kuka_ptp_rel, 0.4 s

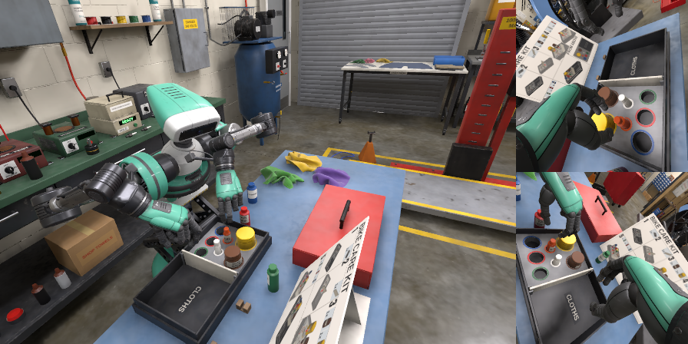R joints -8 106 56 87 124 -85 -30, 528 -382 199, -1 0 -100, 71 71 -1, 39, tips 15 20 124, 23 73 125, 6 74 126, -10 40 66, -22 39 59. L joints 133 7 -85 89 88 -69 43, 499 -180 134, 0 0 -100, -71 71 0, 32, tips 15 -23 124, 24 -70 125, 6 -71 125, -10 -40 66, -21 -38 59. Torso joints 88. Base. Camera 986 -666 663, -51 70 -49, 82 57 -5

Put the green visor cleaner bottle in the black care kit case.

R: PTP_REL {A1 -7.49, A2 12.49, A3 -1.14, A4 -6.22, A5 2.84, A6 10.86, A7 4.89}
R: GRIP(39.2)
L: PTP_REL {A1 1.28, A2 9.13, A3 0.34, A4 9.50, A5 1.09, A6 -1.95, A7 2.77}
SET_torso({t1 1.1})
